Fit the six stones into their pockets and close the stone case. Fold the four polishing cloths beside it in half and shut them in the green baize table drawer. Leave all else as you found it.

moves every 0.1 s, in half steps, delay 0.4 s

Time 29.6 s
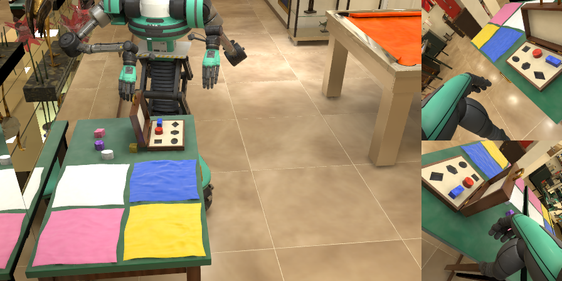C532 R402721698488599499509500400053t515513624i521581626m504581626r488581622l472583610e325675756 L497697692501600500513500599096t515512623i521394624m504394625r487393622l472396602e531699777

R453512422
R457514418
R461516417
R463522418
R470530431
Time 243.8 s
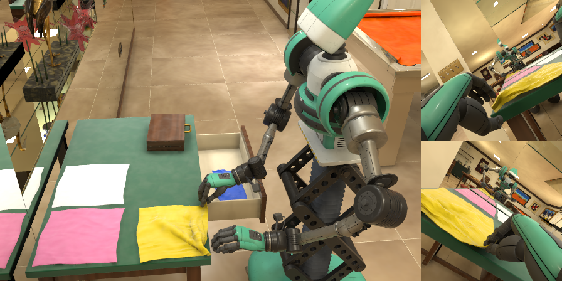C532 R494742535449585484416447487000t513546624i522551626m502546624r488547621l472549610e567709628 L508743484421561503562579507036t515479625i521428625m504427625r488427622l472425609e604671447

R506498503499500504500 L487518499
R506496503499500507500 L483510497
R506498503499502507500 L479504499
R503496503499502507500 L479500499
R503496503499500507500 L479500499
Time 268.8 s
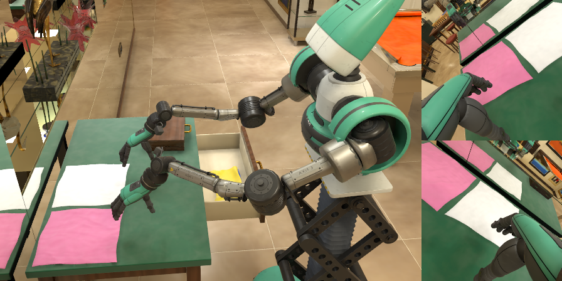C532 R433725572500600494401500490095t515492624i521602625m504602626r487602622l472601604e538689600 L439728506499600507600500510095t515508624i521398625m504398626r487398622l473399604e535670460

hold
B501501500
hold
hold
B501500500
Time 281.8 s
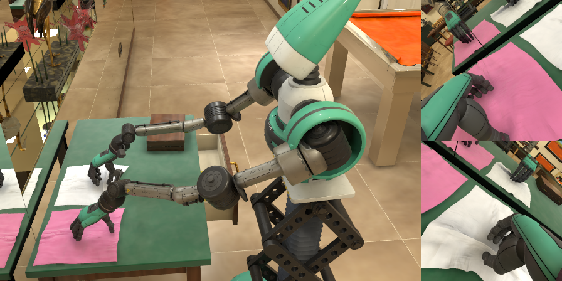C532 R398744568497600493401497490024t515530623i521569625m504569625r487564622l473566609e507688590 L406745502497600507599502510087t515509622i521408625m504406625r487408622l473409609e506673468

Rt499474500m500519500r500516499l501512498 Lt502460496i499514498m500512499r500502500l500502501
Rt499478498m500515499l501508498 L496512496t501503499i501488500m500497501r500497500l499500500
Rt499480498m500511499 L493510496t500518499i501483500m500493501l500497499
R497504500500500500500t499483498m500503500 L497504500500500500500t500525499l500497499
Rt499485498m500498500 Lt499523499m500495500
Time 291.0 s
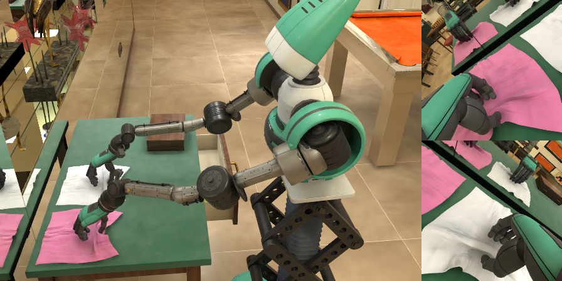C532 R398744568497600493401497490038t515522624i521576625m504575625r487577622l472579609e506688589 L406745503498600507600502510030t516471623i521430625m504423625r487431621l472429610e506673468

Rt501517496i500490498m500495498 L504510499t499506501m500504500
Rt502523494i500488497m500493498 Lt499507501m500505500
Rt503530490i500487497m500491498r500499500l500498500 Lt500500501i500502499m500502499r500504500l500504500
Rt502518494m500491499r500497500l500497500 Lt500491499i500506499m500503499
Rt500504500i500496500r500496500l500496500 L504510499t501484496i499509498m500505499
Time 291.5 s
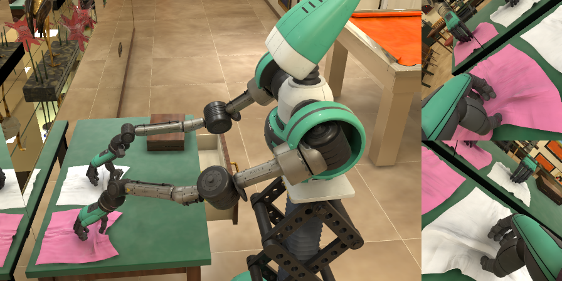C532 R398744568498600493401497490034t515524624i521570624m504575625r487570622l472573609e506688589 L406745503497600507600502510034t515474624i521428626m504424625r487428621l472425610e506673469

Rt499494504i500499501m500495501r500495500l500495500 L503508497t502482495i499509498m500505499
Rt498491505i500500501m500496501r500495500l500495500 Lt501487496i500505499r500502500l500502500
R501510501t499491504i500501501r500496500l500496500 Lt500500501i500500501m500504500l500503500
Rt499493502 Li500499501m500504500r500503500
Rt500492502i500503501m500499501r500502500l500502500 L503508497l501502500
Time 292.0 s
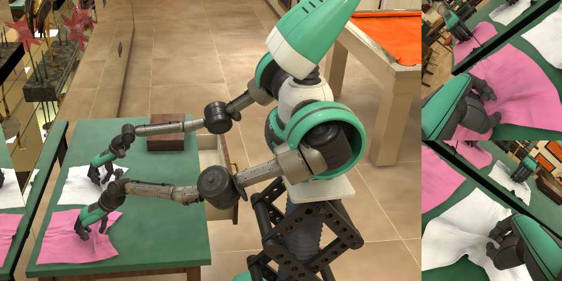C532 R398744568497600493401496490003t517547618i521561623m504569624r487566622l472569609e506688589 L406745503498600507600501510021t515466622i521435624m504425625r487431621l472429610e506673469

Rt499489502i500506501m500501501r500506500l500505500 Lt500503501m500504500r500502500l501502500
Rt499489502i500506501r500507500l500506500 Lt500504501i500499500r500502500
Rt499489502m500501501 Lt500505501
Rt499488502r500502500 L504510499t499505502i500498501
Rt499490502i500499500m500499501r500498500l500499500 Lt499500500i500500501
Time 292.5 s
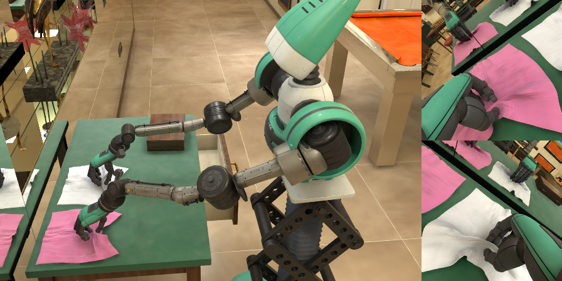C532 R398744568497600493401496490016t516535623i521564625m504567624r487564622l472566609e506688589 L406745503498600507600502509016t516463622i520437624m504426624r487435621l473433610e506673469

Rt499490502 Lt500494499i500503500m500505500
Rt499496502i500497500m500497501r500496500l500497500 Lt501486495i500508497m500508499l500501500
Rt500505499i500496499m500499500r500495500l500495500 Lt502481492i500510496m500510498
R504512501t501516495i500491497m500496498r500495500l500495500 Lt502487495i500507498r500501500l500502500
R504512501t502520493i500489497m500494498r500496500l500496500 Lt501492497i500505499m500508499
R504510501t503523490i500488496m500491497 L501508499t502486494i500510497m500507499r500502500
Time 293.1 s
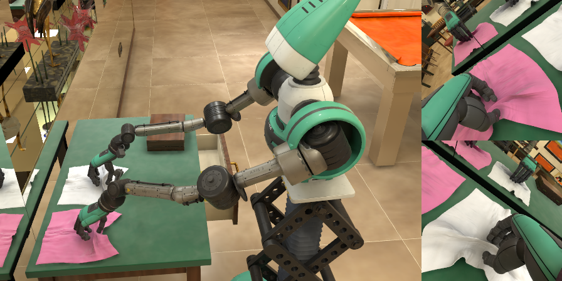C532 R398744568497600493401496490021t515530624i521566625m504567625r487567622l472569609e506688589 L406745503497600507600502510016t515463623i521438625m504427625r487436621l473434610e506673469

Rt502516493m500491498 Ll500502500
Rt502518491i499488495m500490497r500499500l500499500 Lt502481490i499514495m500507498r500502500
Rt503519490i499487495m500489497r500499500l500498500 Lm500507498r500502500l500502500
R501510501t503519490i499486495r500498500l500498500 Lt502480489i499515494m500507498
Rt503520490m501489497l500498500 Lt503480489i499516494m500507498r500502500l500501500
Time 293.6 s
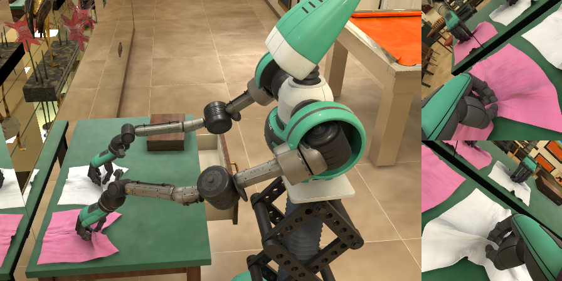C532 R398744568497600493401496490003t516545620i521558623m504566624r487561622l472563609e506688589 L406746503498600507600502510003t517455620i521441624m504434624r487438621l473436610e506673469

Ri499485495r500499500 Ll500501500
Ri500484494m501489496r500499500l500498500 Lt503479489
Rt503521489m500488496r500498500l500498500 Li500517494m501507498l500501500
Ri500483493 Lr500501500l500501500
Ri498483493l500499500 Lt503478489m501508498l500502500
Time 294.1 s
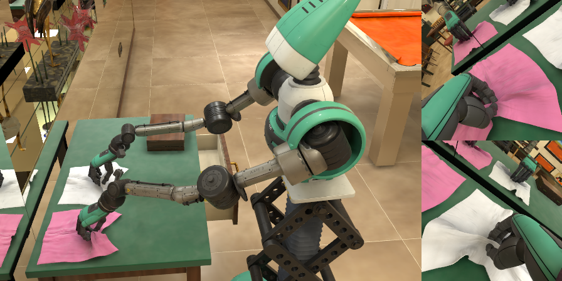C532 R398744568497600493401496490001t516546620i520559624m504564625r488558622l472561609e506688589 L406746503498600507600501510000t516454620i520441624m504437624r487441621l473438610e506673469

Rl500499500 Li499518493r500502500
Rm501488496 Lt503478488
Rt503521489i499482493r500499500 Li498520492m500508497l500501500
Lt502479488r500501500l500501500
Ri500481493l500499500
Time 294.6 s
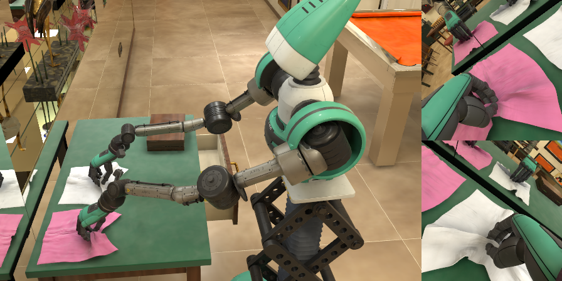C532 R398744568497600493401496489000t516547620i521559625m503563625r488556621l472558609e506688589 L406746502498600507600501510000t517453620i522440625m504438624r487442621l473441610e506673469

Rt503522488r500499500 Lm501508497l500501500
Rm501488496 Lt503479488r500501500
Ri498481492m501487496l500499500
Ri497480492r500499500
R504514501t502522488l500499500
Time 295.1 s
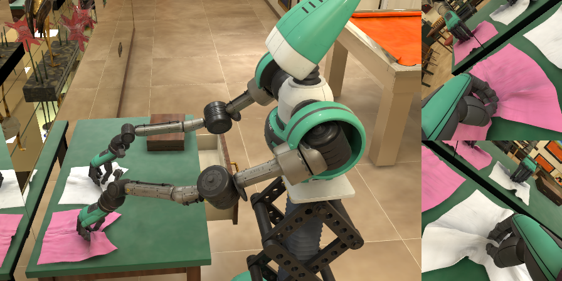C532 R398744568497600493401496489000t517547620i522559625m504562625r488555621l472557609e506688589 L406745502498600507600501510000t517451620i523440625m504439624r487444621l473442610e506673469

hold
Rr500499500l500499500
Rt504523487i500479491
R507514501m501487495 L504508501
R511508503 L508504503
R518502504500502494500 L517498503
R533496507r500499500l500499500 L530494504
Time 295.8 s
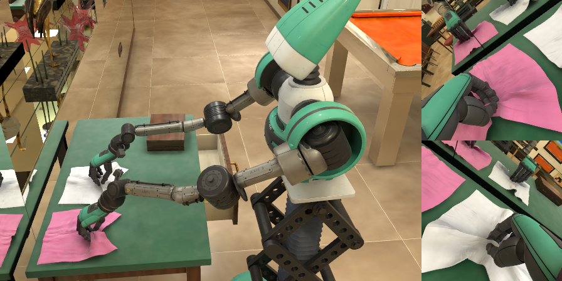C532 R398743568497600493401496490000t516547620i521559626m504561626r488553621l472555609e506688589 L406745502498600507600501510000t517451620i523440625m504439624r487445621l472442610e506673469

R544492510 L545492505
R552496512 L555494507i496521492l500501500
R558496512 L559496508
R561498512 L561500507t503479488
R559498511 L561500507i500522491r500501500
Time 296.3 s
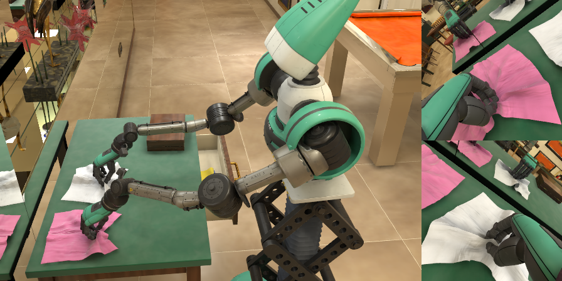C532 R402743569499600493400498490000t517549620i525558625m505557625r488553621l472555609e509690591 L410744503498600507600501510000t517451620i523440625m504441623r487445621l472442610e507675463

R557500511t503522488 L561500507t504479488e522512460
R558500512 L559500508500500500500m501506498e521510465
R559500511m500491496 L559500508e520510469
R559500511l500499500 L559502508
R559500511t503522487r500499500 L558500507
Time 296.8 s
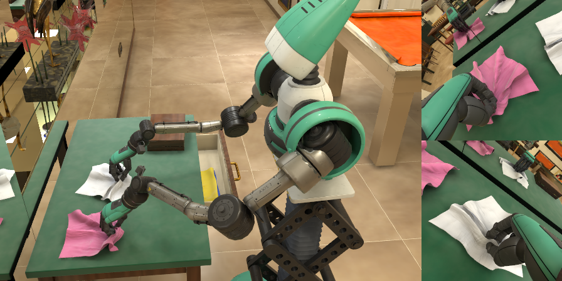C532 R419742572499600493400498490000t517549620i525558625m505557625r488552621l472554609e525699602 L426744505498600507599501510000t515450620i518439626m504442623r487445621l472443610e515682447

R558500510500502500500i494480492 L558500507
R558500512 L559500508
R558500510i496479491m500491496 L559500508
R558498512t505522487i500477490 L559500508500500500500
R558500510m501491496 L559500508e518506482
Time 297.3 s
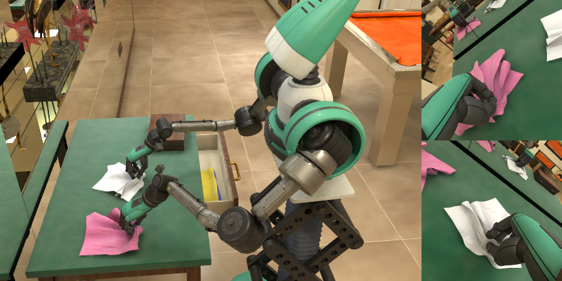C532 R432742574499600493401498490000t517549620i525558626m505557625r488552622l472553609e536702608 L440744507497600507599502510000t515450620i518439626m504442623r487446621l472443610e519684441

R559500511 L559500508e517504483
R557500511 L557500508e517506486
R550500510 L550500507e517508489
R538500507 L540500505500500500500e514506491
R525500506 L527500504
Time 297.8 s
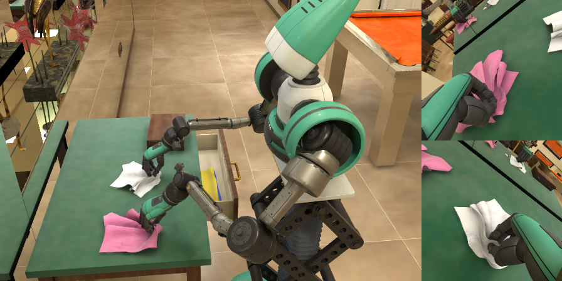C532 R448743577498600493400498491000t513550620i518559626m503556625r488551621l472553609e550702614 L455743509497600507599503510000t515450620i518439626m504442623r487446621l472443610e525687436

R516500504 L516500501
R507500501
hold
L500500500
hold
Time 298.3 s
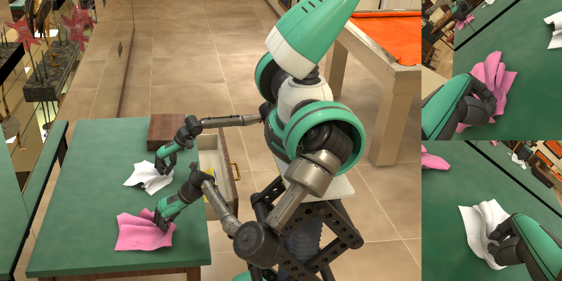C532 R458742579499600492400498491000t513550620i518559626m503556625r488551621l472553609e562700619 L466743510497600507599503510000t515450620i518439626m504442623r487446621l472443610e529689433

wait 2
R497490497 L499490499
R496476493 L497478494
R493458490 L491460489
R489444486 L489446486500500497500
R486432483 L487434485
R484428482501498499500 L486432483e483472483
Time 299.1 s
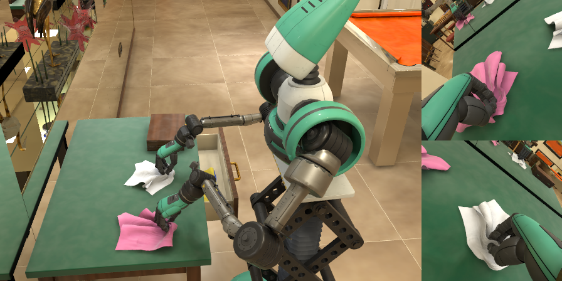C532 R458741578499600493400498491000t513550620i518559626m503556625r488551621l472553609e561700619 L466742510497600507599502510000t515450620i518439626m504442623r487446621l472443610e529688432

R486426480 L484428482
R487428479500500497500 L487428479500500497500
R493430470500500497500 L493430470
R500434460500500497500 L500434466500502497500
R508440452500500497500 L505440458500502494500
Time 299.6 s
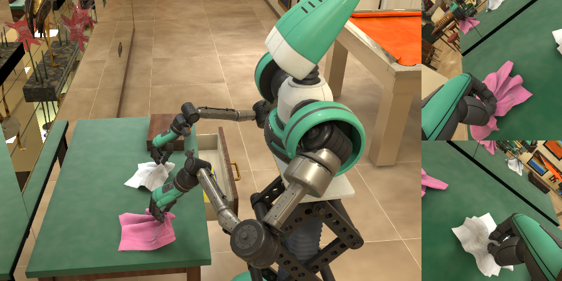C532 R455726575499600493401499490000t513550620i518559626m503556625r488551621l472553609e554700619 L463727506498600507599501510000t515450620i518439626m504442623r487446621l472443610e527684429

R514444446500500494500 L511446452
R517448443500498494500 L515450448500500494500
R518450442500498494500 L517450446e521464459
R518452442 L515450448500500494500
R518452442499500496500 L515450448500500494500
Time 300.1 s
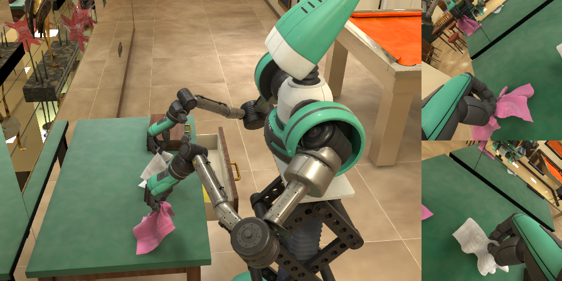C532 R456708564502600494400502490000t513550620i518559626m503556625r488551621l472553609e539699614 L463709496501600507600498510000t515450620i518439626m504442623r487446621l472443610e527675421

R518452442500500494500 L518450448500500494500
R517452443500500494500 L515450448501500496500
R515458450 L514458455501500496500
R513468462500500497500 L510468465
R508478475500498497500 L508478477500502497500
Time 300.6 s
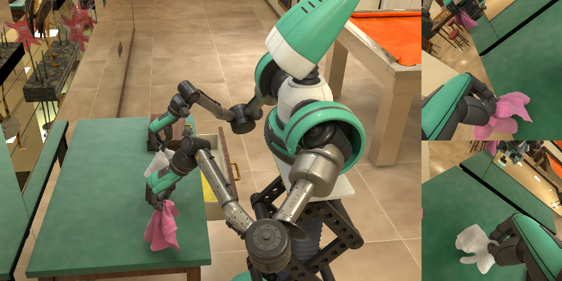C532 R461695549506600494401506490000t513550620i518559626m503556625r488551621l472553609e527699605 L467696483505600507599494510000t515450619i518439626m504442623r487446621l472443610e533667411

R504486484 L504486487
L503492494499500499500
hold
R500500500
hold
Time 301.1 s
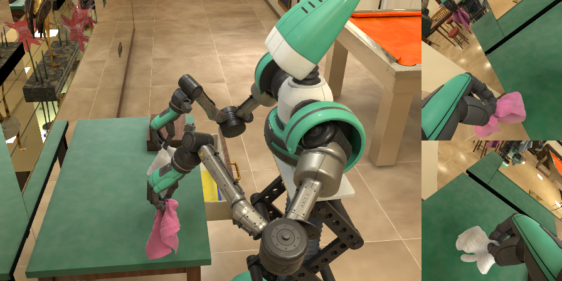C532 R463688540509599494401508489000t513550620i518559626m503556625r488551621l472553609e519697597 L470689475508599508599492509000t515450619i518439626m504442623r487446621l472443610e538662406

hold
B497497500
B493492500
B487484500
B481477500
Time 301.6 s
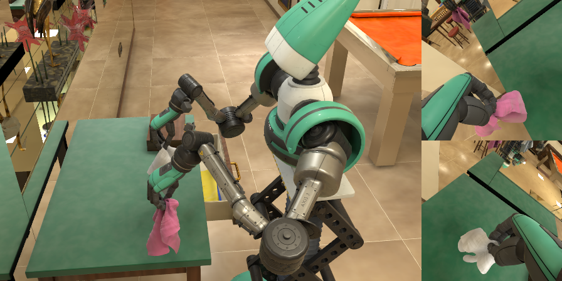C532 R463688540509599494401508489000t513550620i518559626m503556625r488551621l472553609e518696596 L470688474508599508599491509000t515450619i518439626m504442623r487446621l472443610e538662406

B475471499
B471466499
B468462499
B467460500
B467460500
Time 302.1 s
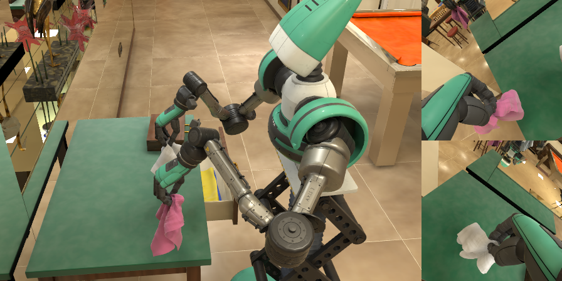C532 R468688547509599494401508489000t513550620i518559626m503556625r488551621l472553609e522696602 L475689482508599508599491509000t515450619i518439626m504442623r487446621l472443610e543662412

B467461499
B469463499
B472466499
B476471500
B480477500
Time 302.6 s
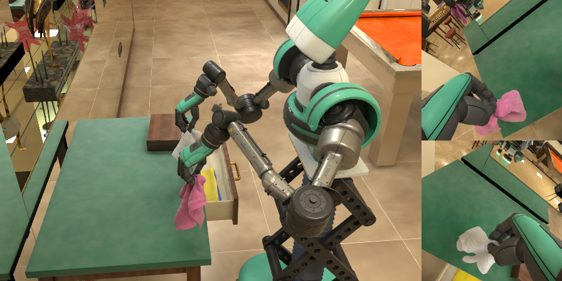C532 R485688572509599494401508489000t513550620i518559626m503556625r488551621l472553609e540696628 L491688506508599507599491509000t515450619i518439626m504442623r487446621l472443610e559662437

B486484500
B493491500
hold
hold
L496502496
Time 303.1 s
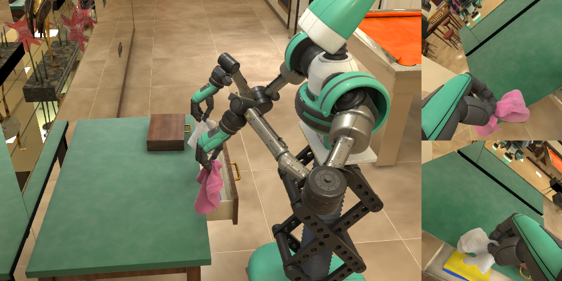C532 R496687587509599494401508490000t513550620i518559626m503556625r488551621l472553609e550696643 L502688522508599507599492509000t515450619i518439626m504442623r487446621l472443610e570662452

hold
hold
hold
hold
hold
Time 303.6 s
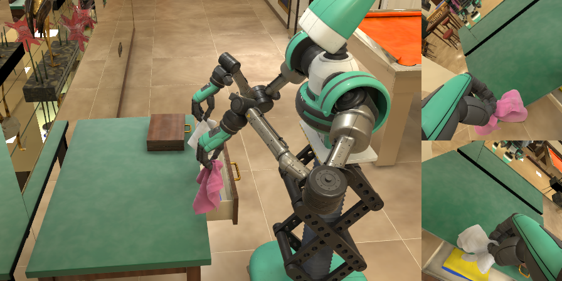C532 R495688587509599494401508490000t513550620i518559626m503556625r488551621l472553609e551696643 L501688521508599508599491509000t515450619i518439626m504442623r487446621l472443610e570662453

hold
hold
hold
hold
hold
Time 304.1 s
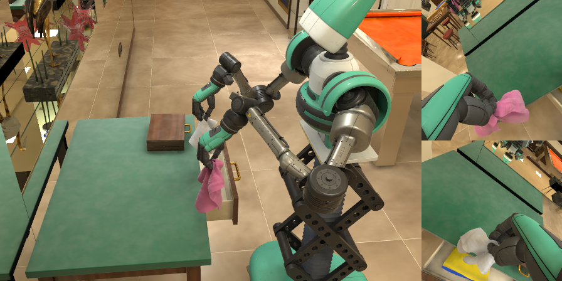C532 R496688587509599494401508490000t513550620i518559626m503556625r488551621l472553609e551696644 L502688522508599508599491509000t515450619i518439626m504442623r487446621l472443610e570662453

hold
hold
hold
hold
hold
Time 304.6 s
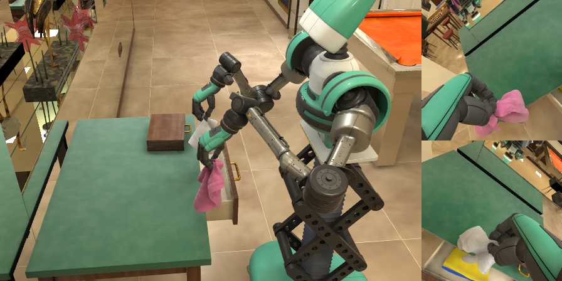C532 R496688587509599494401508490000t513550620i518559626m503556625r488551621l472553609e551696644 L502688522508599508599491509000t515450619i518439626m504442623r487446621l472443610e570662453

hold
hold
hold
hold
hold
